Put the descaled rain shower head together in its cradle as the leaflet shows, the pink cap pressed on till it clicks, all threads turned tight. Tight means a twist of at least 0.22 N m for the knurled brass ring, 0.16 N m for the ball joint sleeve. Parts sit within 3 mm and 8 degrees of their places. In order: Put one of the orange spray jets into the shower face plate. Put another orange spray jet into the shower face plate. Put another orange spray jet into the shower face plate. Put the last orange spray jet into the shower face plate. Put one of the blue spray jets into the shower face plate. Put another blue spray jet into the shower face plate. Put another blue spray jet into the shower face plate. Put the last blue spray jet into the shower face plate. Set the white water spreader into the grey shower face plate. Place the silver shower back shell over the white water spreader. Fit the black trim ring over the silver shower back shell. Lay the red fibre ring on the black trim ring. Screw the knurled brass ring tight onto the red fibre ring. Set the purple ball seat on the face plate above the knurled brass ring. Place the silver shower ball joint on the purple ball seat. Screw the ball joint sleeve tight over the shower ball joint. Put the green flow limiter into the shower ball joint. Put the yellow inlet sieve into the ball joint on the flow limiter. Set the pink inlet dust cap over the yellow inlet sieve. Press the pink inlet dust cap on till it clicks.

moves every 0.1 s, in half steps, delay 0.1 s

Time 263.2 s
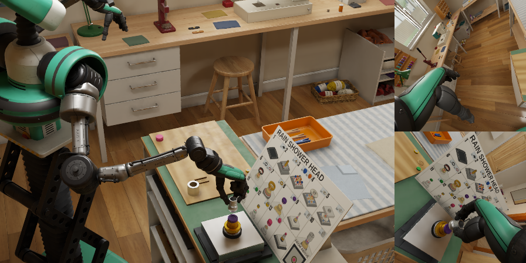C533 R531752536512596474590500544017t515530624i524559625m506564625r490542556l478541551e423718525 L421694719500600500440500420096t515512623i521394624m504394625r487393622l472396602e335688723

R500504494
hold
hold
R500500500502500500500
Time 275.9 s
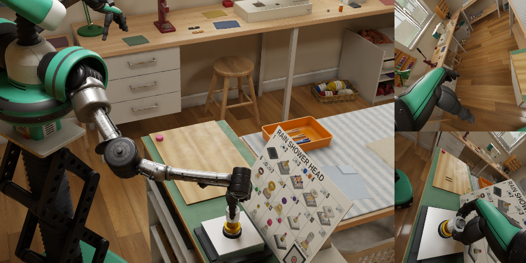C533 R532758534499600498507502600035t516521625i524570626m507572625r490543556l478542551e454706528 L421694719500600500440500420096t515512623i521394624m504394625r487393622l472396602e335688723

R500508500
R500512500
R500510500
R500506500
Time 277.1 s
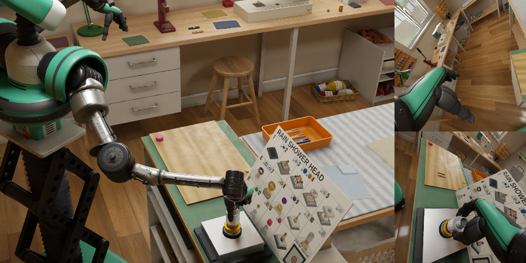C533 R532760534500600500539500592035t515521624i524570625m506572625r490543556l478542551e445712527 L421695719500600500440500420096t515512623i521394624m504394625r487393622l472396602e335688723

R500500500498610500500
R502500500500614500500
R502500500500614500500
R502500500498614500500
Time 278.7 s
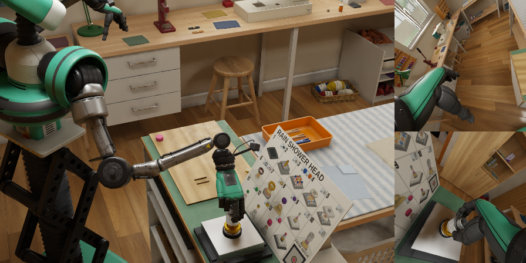C533 R533760534500600500525500403038t514520625i524572625m506573625r490543556l478542551e444730542 L421694719500600500440500420096t515512623i521394624m504394625r487393622l472396602e335688723

R500500500500494500500t500498500i500502500m500503500
R500500500500482500500t500494500i500505500m500506500r500499501l500499501
R498500500502448500500t500495500m500504500r500500503l500500503
R498500502502414500500r500499504l501498505
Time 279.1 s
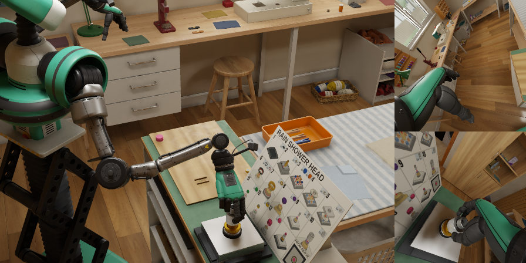C533 R533760534500600500540500408048t514515625i524577625m506579626r490543557l478541552e440730540 L422695719500600500440500420096t515512623i521394624m504394625r487393622l472396602e335688723

R496498500502394500500t501500500m501500500r500497505l501499503e425480448
R498498500502390500500i499501500r500498505l501498504
R498498500502390498500r500499505
R498500502502390498500
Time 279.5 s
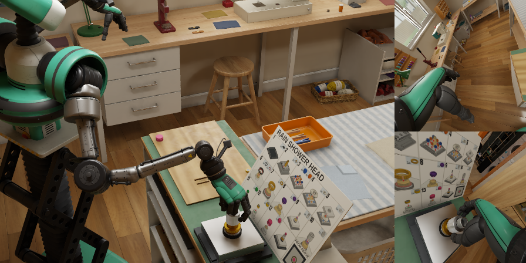C533 R532760534499600500591501459049t515515625i524578625m507579626r490540564l479539558e427725531 L421694719500600500440500420096t515512623i521394624m504394625r487393622l472396602e335688723

R498500500502390498500r500500502l500500502
R500498500504390498500
R500496498504390498500
R498498498504390498500
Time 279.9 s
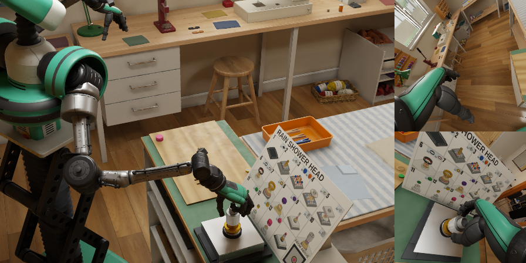C533 R532760534499600499595501533049t515515625i523578625m507579626r490540566l478539559e427717524 L421694719500600500440500420096t515512623i521394624m504394625r487393622l472396602e335688723

R500498498502390498500
R500498500502390498500
R500498500502388500500
R500498500502394500500t500503500i500498500m500497500
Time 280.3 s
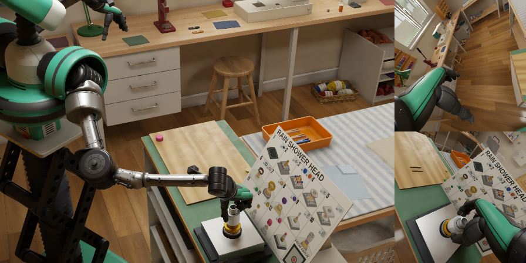C533 R532761534500600500546501589049t515515625i523579625m507579626r490540566l478539559e442711525 L421694719500600500440500420096t515512623i521394624m504394625r487393622l472396602e335688723

R502496498502420500500t500506500i500495500m500495500
R500498498500450500500m500495500
R498500498500476500500t500505500i500496500m500495500
Rt500505500i500496500m500495500
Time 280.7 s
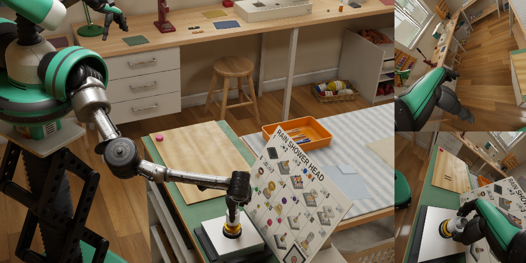C533 R532760534500600500506500600038t515520625i523573625m507573626r490540566l478539559e454706529 L422695719500600500440500420096t515512623i521394624m504394625r487393622l472396602e335688723

Rt500500499i500496501m500499500
Ri500496500
Rt500503499i501500500m500498499
R500500500498514500500t500508499i500499499m500495499r500500499l501500499
R500500500498538500500t501513498i499497499m500494498r500500497l501500497
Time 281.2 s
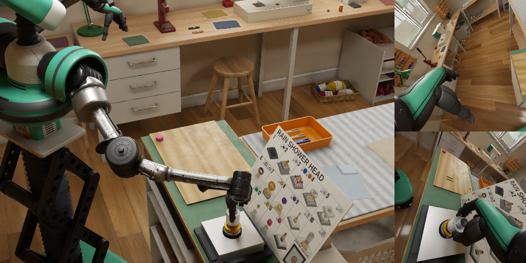C533 R532760534500600500506500600037t515520624i524571626m507573626r490540566l478539559e454706528 L421695719500600500440500420096t515512623i521394624m504394625r487393622l472396602e335688723

R500500500500568500500t501514498i499495499m499493498e429528476
R500500500500594500500t501513498r500500497l501500497
R500500502498610500500r500500497
R502500502498614500500l501500498e406538492
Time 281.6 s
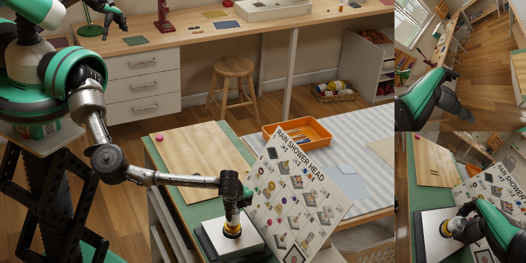C533 R532760534500600500554501584034t515522624i524571625m506573625r490540562l479539556e438712524 L421694719500600500440500420096t515512623i521394624m504394625r487393622l472396602e335688723

R502500502500614500500m500492498r500500497l500500498e422544508
R502500502500614500500
R502500502500614500500i499494499r500501497l500501498e462540521
R502500500498614500500
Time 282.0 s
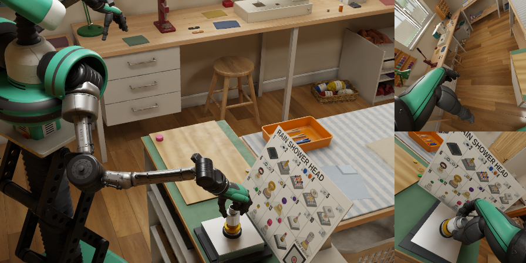C533 R532760534500600500598500521034t515522624i524571625m506573625r490540559l479539554e425720526 L421695719500600500440500420096t515512623i521394624m504394625r487393622l472396602e335688723

R502500500498616500500
R502500498498616500500r499501498l500501499
R502500498498616502500
R502500498498614502500
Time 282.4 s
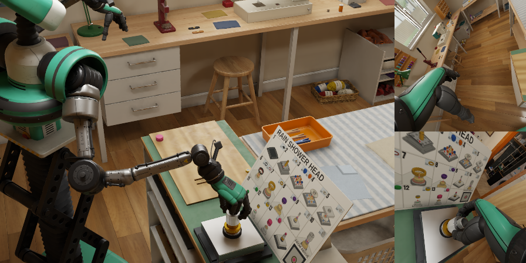C533 R533760534501600501584500445034t515522624i523571625m506572626r490541557l479541552e430729535 L421694719500600500440500420096t515512623i521394624m504394625r487393622l472396602e335688723

R500498498498606502500m500493498r500502499l500501499
R500498498498590502500e571506542
R500498498498562504500t500506499i500498499m500496499r500501500
R498498498498530504500t501500500i500499500m499500500r500499500l500499501
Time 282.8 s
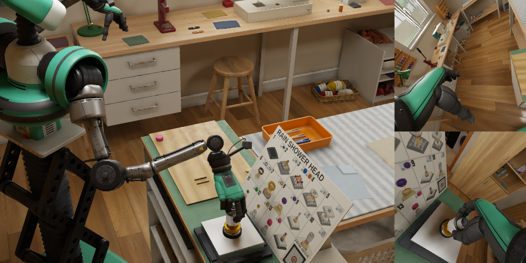C533 R533760534501600500531500405034t515522624i523570625m506572626r490543556l478542551e443731543 L422695719500600500440500420096t515512623i521394624m504394625r487393622l472396602e335688723

Rt500499500i500501500m500501500
Rt500499500i500502500m500501500r500499500
R498500500500496500500t500498500i500502500m500502500
R500500500500490500500t500498500i500503500m500503500
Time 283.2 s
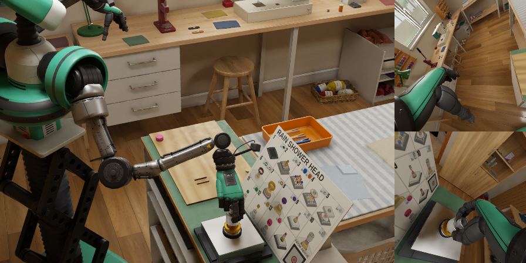C533 R533760534500600500524500403039t515520625i524572625m506574626r490542556l478541552e444731543 L421695719500600500440500420096t515512623i521394624m504394625r487393622l472396602e335688723

R500500500502466500500t500495500i500506500m500505500r500499504l501500502
R500500502502430500500l501499505
R498500502502402500500e427486450
R496498500502392500500r500499505
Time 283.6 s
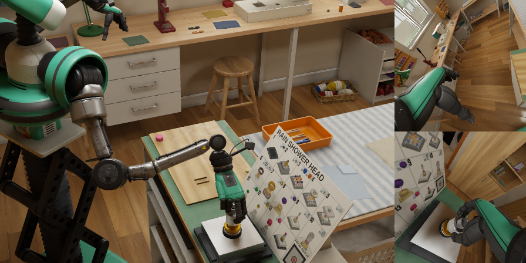C533 R533760534500600500554500416048t515515625i524578625m506579626r490541560l478540555e435730538 L422695719500600500440500420096t515512623i521394624m504394625r487393622l472396602e335688723

R496498500502388500500l500500502
R498498500502388498500r500500504e449462451
R498500500502388498500r500500502l500500502
R498498500502390498500r500500502
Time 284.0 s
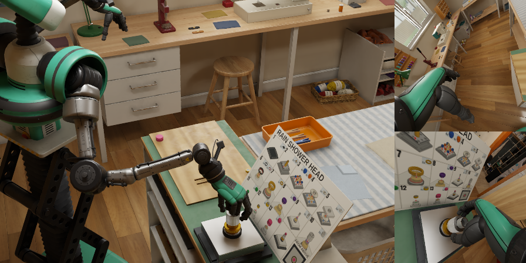C533 R532760534499600499597501476050t515514625i524579625m506579626r490540565l478540558e425723528 L421695719500600500440500420096t515512623i521394624m504394625r487393622l472396602e335688723

R500498500504390498500
R500498498504390498500l501500501
R500498498504388498500
R500498498502388498500
